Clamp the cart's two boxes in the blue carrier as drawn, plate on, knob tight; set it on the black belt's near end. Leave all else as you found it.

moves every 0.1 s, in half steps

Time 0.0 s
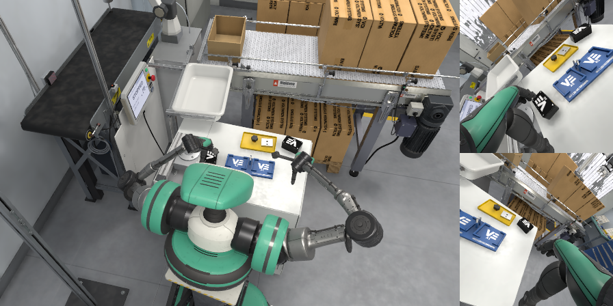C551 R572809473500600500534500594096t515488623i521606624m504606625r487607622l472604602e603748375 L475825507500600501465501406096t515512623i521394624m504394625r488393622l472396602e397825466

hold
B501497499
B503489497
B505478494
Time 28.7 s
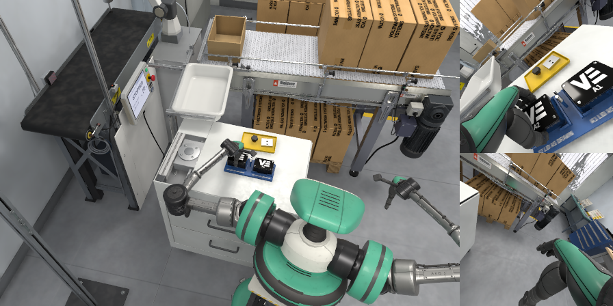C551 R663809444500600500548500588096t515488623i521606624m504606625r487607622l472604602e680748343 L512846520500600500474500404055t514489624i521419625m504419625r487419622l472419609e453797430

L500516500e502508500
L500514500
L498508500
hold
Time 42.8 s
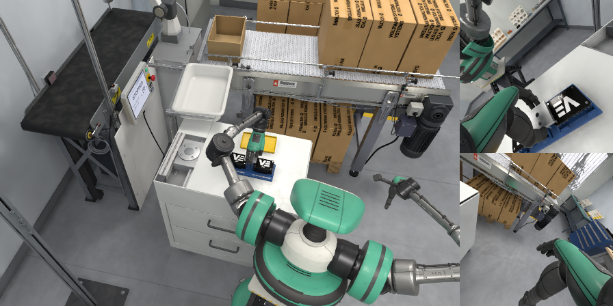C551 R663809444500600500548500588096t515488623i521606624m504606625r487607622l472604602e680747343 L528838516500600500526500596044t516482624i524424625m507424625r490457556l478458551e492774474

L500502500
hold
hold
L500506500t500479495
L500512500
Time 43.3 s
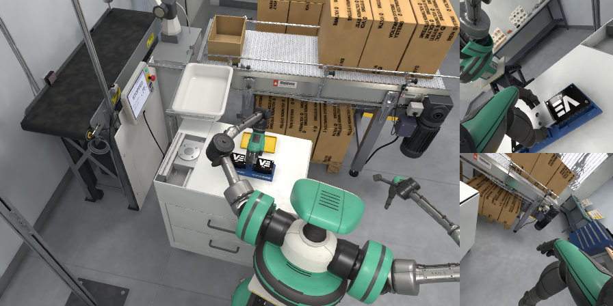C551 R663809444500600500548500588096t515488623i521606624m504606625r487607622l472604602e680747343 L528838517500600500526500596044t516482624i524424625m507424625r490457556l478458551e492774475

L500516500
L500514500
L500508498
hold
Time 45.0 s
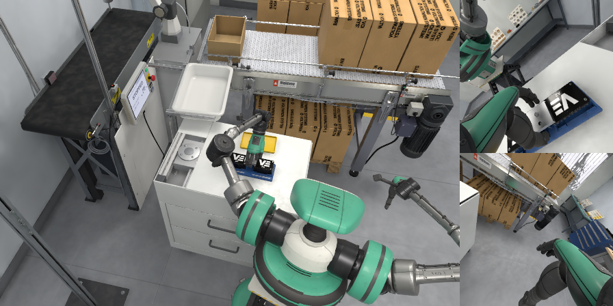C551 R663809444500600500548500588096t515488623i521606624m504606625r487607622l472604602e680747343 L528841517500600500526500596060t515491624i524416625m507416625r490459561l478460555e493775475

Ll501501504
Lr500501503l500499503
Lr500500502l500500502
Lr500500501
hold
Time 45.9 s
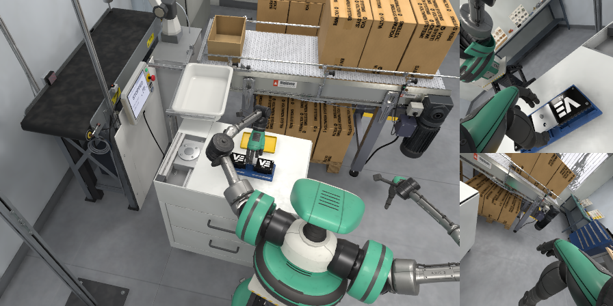C551 R663809444500600500548500588096t515488623i521606624m504606625r487607622l472604602e680747343 L528834517500600500523500597057t515490624i524417625m507417625r490460566l478461560e492773474

L504468519500456500500t500489500i500505500m499505500r500500498l501499498
L505488526500442500500t500499500i500501500m500501500r500501500l501500500
L505496532500438500500t500493499i500505500m500505499r500500499l500500499
L503502531500436500500t500502500i500501500m500501500r500500501l500500501
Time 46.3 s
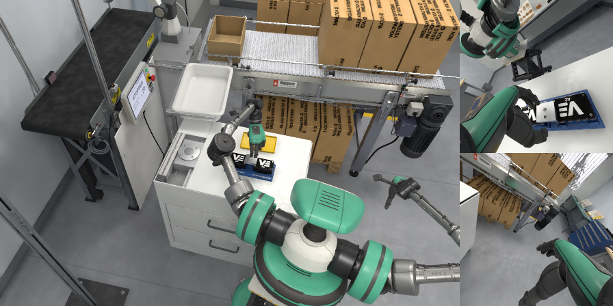C551 R663809444500600500548500588096t515488623i521606624m504606625r487607622l472604602e680748343 L529832523500600500482500598047t515483624i524421625m506421625r490460565l479461559e493773475

L506502530500434500500
L504500528502434500500
L504502530502434500500i500499500m500499500
L503502531502434498500
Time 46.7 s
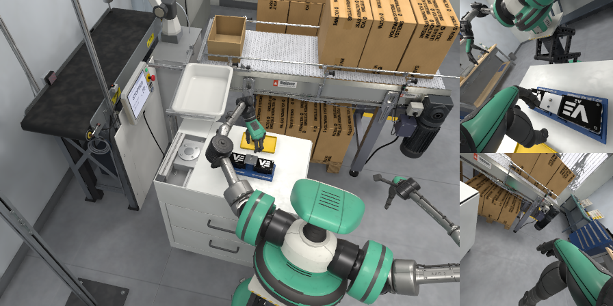C551 R663809444500600500548500588096t515488623i521606624m504606625r487607622l472604602e680748343 L530832529499600499438500579050t515485624i524421625m506420625r490460566l479461560e492776475

L505502532500434498500
L504502530500434500500
L504502530502436500500
L504500530502436500500
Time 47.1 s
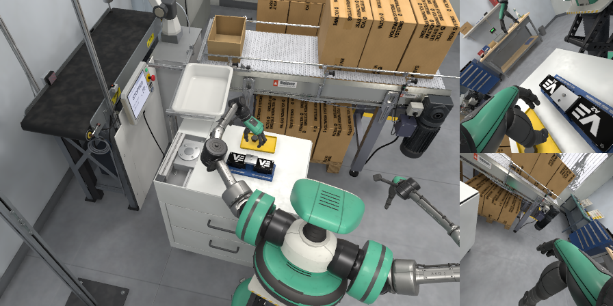C551 R663809444500600500548500588096t515488623i521606624m504606625r487607622l472604602e680748343 L531832536500600499409500541050t515486624i524420625m506420625r490460566l479461560e486778472

L506500528502434500500
L506502530502434500500
L506502530502434498500
L504500530502434498500
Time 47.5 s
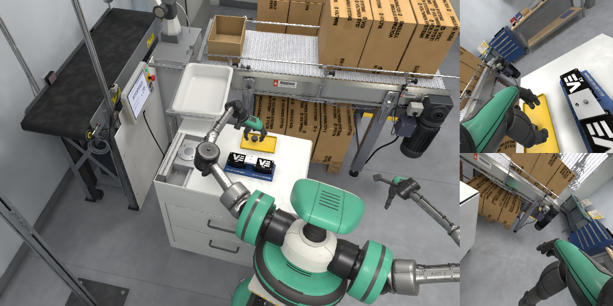C551 R663809444500600500548500588096t515488623i521606624m504606625r487607622l472604602e680748343 L532833542500600499400500494050t515486624i524420625m506420625r490460566l479461560e479779468

L504500530502434500500
L506502530502436500500
L506502530502436500500
L506502530502434500500
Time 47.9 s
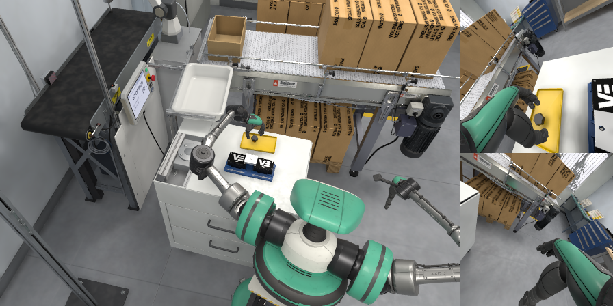C551 R663809444500600500548500588096t515488623i521606624m504606625r487607622l472604602e680748343 L532833548501600499411500454050t515486624i524420625m506420625r490460566l479461560e475780464

L506500530504434501500
L506502528503434503500
L506500528502436502500
L506502528502440500500
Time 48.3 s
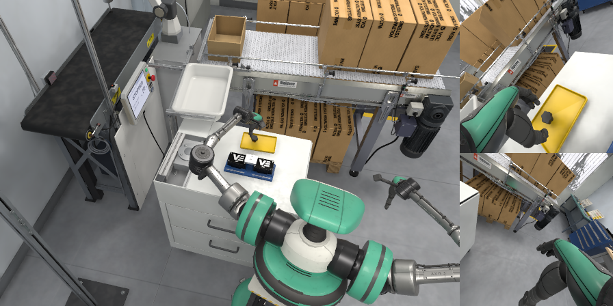C551 R663809444500600500548500588096t515488623i521606624m504606625r487607622l472604602e680748343 L534833555501600500446500416050t515486624i524420625m506420625r490460566l479461560e474779464

L505504526502446500500
L502514519502458502500
L503524513502470502500
L501534506500482500500
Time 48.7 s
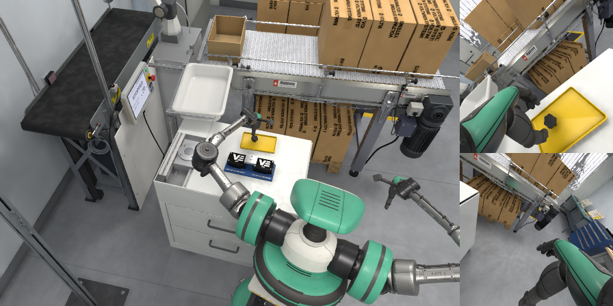C551 R663809444500600500548500588096t515488623i521606624m504606625r487607622l472604602e680748343 L534837559500600500472500404050t515486624i524420625m506420625r490460566l479461560e478777466

Re500500502 L502534502e503518505
L500522500
hold
L500500500
hold
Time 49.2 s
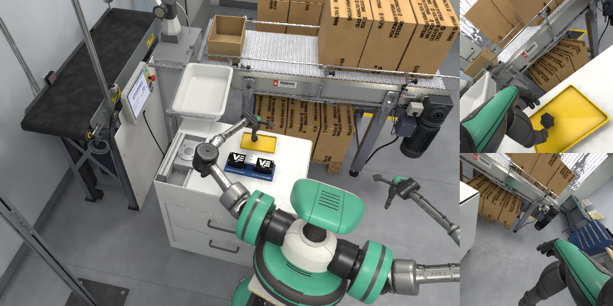C551 R663809444500600500548500588096t515488623i521606624m504606625r487607622l472604602e680748343 L534841559501600500473500404050t515486624i524420625m506420625r490460566l479461560e478780467

hold
hold
L500514498t500498500i500501500m500501500
L501526496t500493500i500503500m500503500r500500499l500500499
L501532496500502502500t500498500i500501500m500501500r499500500l500501500
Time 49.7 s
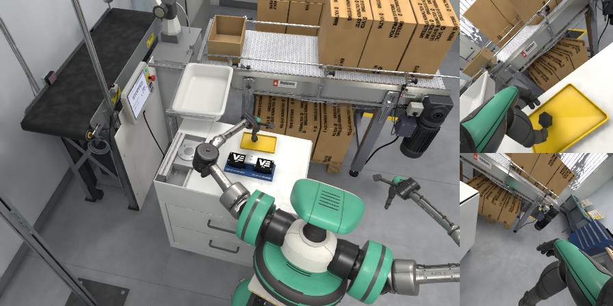C551 R663809444500600500548500588096t515488623i521606624m504606625r487607622l472604602e680748343 L534843559501600500473500404049t515485624i524421625m506420625r490460566l479461560e478780467

L500526498t500493499i500504499m500503499r500500499l500500499
L500524500t500497500i500504500m500504500r500500501l500500501
L500522500t500492500i500509500m500510500
L500512500t500492501i500511501m500511501
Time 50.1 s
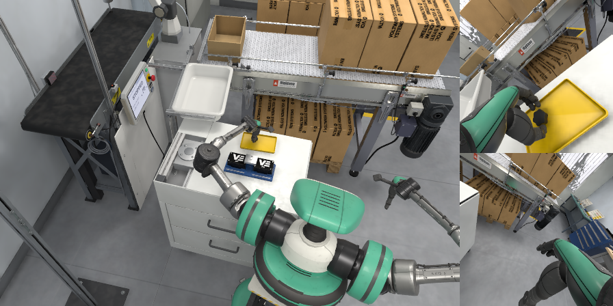C551 R663809444500600500548500588096t515488623i521606624m504606625r487607622l472604602e680748343 L534849558500600500472500404036t516477624i524427625m506427625r490460566l478461560e479781468

L500504500t500497500i500501500m500501500l501500500
Lt501487497i499505499m500504498r500500497l501500498
Lt502476492i498509497m500509496l501500497
Lt502474490i498513496m500512495r500500497
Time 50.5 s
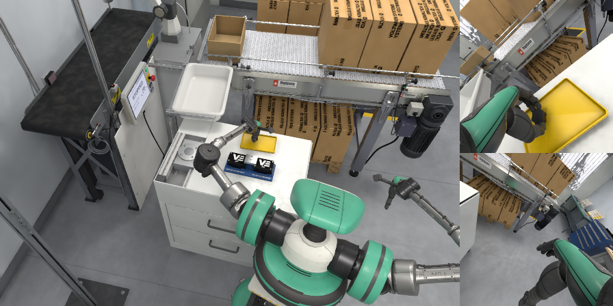C551 R663809444500600500548500588096t515488623i521606624m504606625r487607622l472604602e680748343 L535850558500600500472500404027t516472624i524430625m506430625r490460564l479461558e479782468

Rt517509502i501507497m500503500r500501500 Lt502474491i498515496m500514495r500500497l501500497
Rt548539497i502520490m500516497r499508497l499502499 Lt502476491r500500497
Rt559569479i504529482m500529491r498521491l496506496 Li499515496r500500497l500500498
Rt537588459i505531476m500537482r497526486l492512490 Lt502475491r500500497l500500498
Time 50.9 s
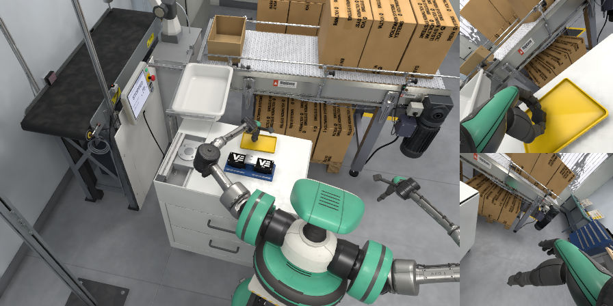C551 R663809444500600500548500588093t550509624i522618619m504617624r487612620l471605602e680748343 L535850558500600500472500404026t516472624i523431625m507431625r490460561l479461555e479782468

Rt498578456i504519482m501529481r496526482l491514488
Rt481549471m501514489r497516486l492513487 Lr500499497l500499498
Rt484520488m500506494r499506495l496505494
Rt492505500i501500500m500494506r500499501l498502497
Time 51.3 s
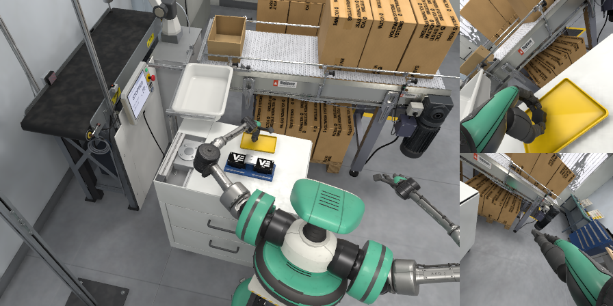C551 R663809444500600500548500588031t563600576i527640601m505651605r483642601l461620589e680748343 L534850558500600500472500404026t516472624i524431625m507431625r490460558l479460553e479782468

Rt493495509i502491508m500453522r501477515l500492506 Lr500499499l500499499
Rt488487514i502483514m501403504r504424514l506457515
Rt480481514i502480514m501401456r507401475l514425492
Rt478485509i501485509m500442438r506427443l515430459 Lr499499499l500499499
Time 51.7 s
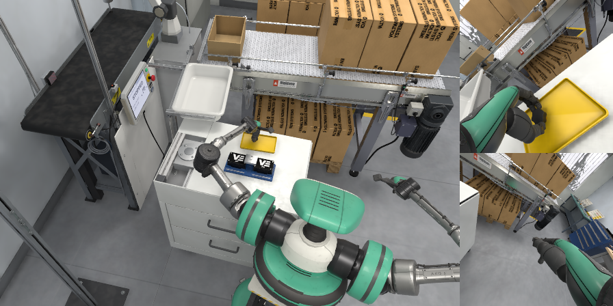C551 R663809444500600500548500588000t547588591i529621617m505554608r487564614l462569606e680748343 L534850558500600500472500404026t516472624i524431625m507431625r490459557l478459552e479782468

Rt486491503i501492503r503473446l517467452
Ri500498500l505496470
Rt499497501i500500499m500500496l499501490
Ri500500499r500500498
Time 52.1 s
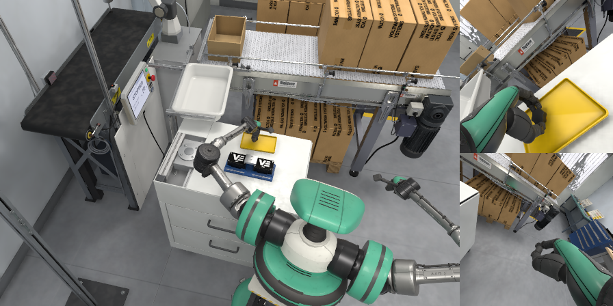C551 R663809444500600500548500588000t533580594i529609623m505540564r490537560l478537556e680748343 L534850558500600500472500404026t516472624i524431625m507431625r490458556l478458551e479782468

R502500498t500498501i500502498r500500498l500500498
R511500496502502500500t499499500
R522500495505506503500i501504498
R533502491507510506500e506520473
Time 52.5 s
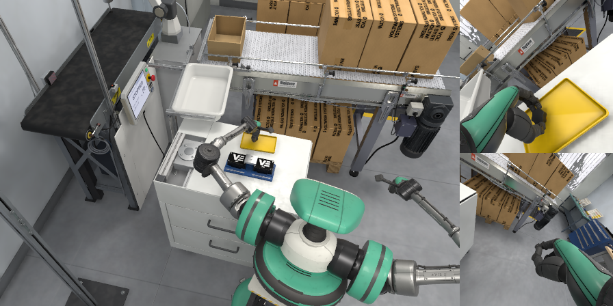C551 R664809444499600501548500587000t533578595i528607624m505540564r490537559l478537554e681750341 L534850558500600500472500404026t516472624i524431625m507431625r490458556l478458551e479782468

R542504487510510508500e508532465
R546508486512512509500e511544459
R549514484514512511500e512554457
R546524486515512514500e512564457
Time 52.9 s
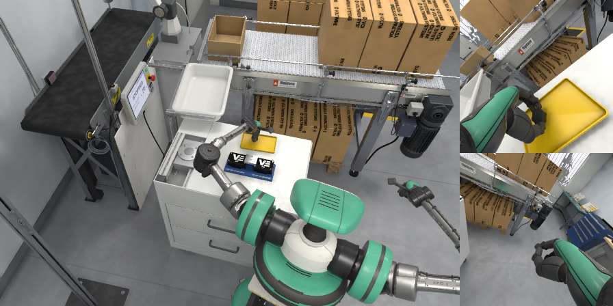C551 R674811442492599510556496583000t532578595i529607624m505540564r490537558l478537554e683759333 L534850558500600500472500404026t516472624i524431625m507431625r490458556l478458551e479782468

R537530490517510516500e513578462
R525540497516508518500e515592471
R513546505515504518500e514602483
R498552516515498518500e513608499
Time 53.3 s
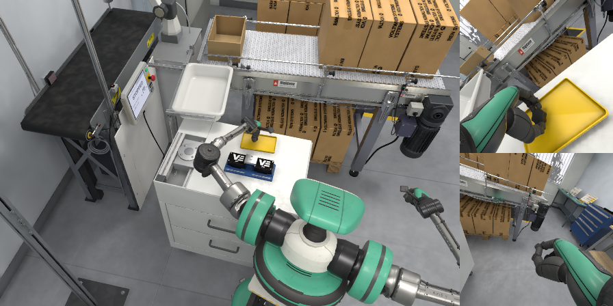C551 R679818442480595523561494579000t532578595i529607624m505540564r490537558l478537554e686778326 L535850558500600500472500404026t516472624i524431625m507431625r490458556l478458551e479781468

R479554528513492515500e508614512
R455554543512486511500e507614532
R430546558513478507500e504610554
R405544569511472505500e502602572
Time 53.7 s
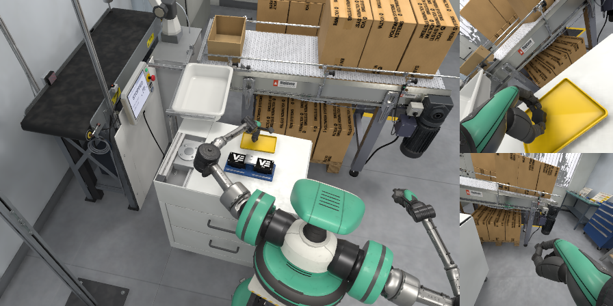C551 R670829450469591528554492584000t532578595i529607624m505540564r490537558l478537554e687801333 L535850558500600500472500404026t516472624i524431625m507431625r490458556l478458551e479782468

R380528578512466503500e498586590
R359516579513460497500e493572603
R345506572514458493500e486558610
R335498561515456489500e481542615
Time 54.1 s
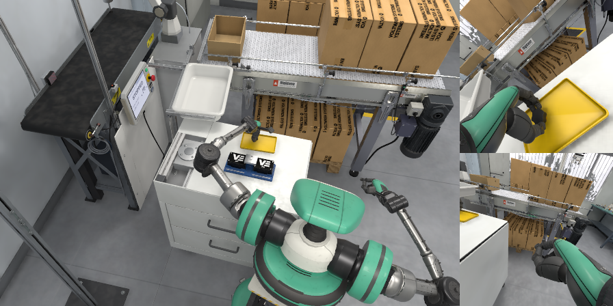C551 R642833466463589526528484595000t532578595i529607624m505540564r490537558l478537554e686817354 L535850558500600500472500404026t516472624i524431625m507431625r490458556l478458551e479782468

R331490550516454483500e478524616
R334486537517454479500e475510613
R341486524517456477500e470498606
R352488510517458477500i500504498e468490597
